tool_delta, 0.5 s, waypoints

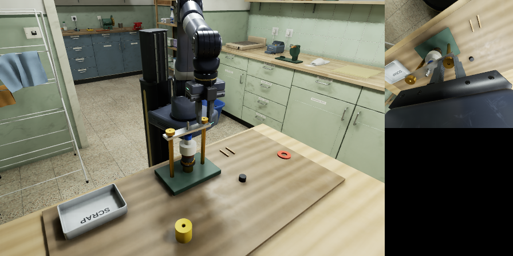R 40 331 664, 0 100 0, 92 0 40, 25. Base. Camera 1360, 0 48 88, 100 -1 0

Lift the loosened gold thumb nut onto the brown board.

R501501498500500380492 B500500500
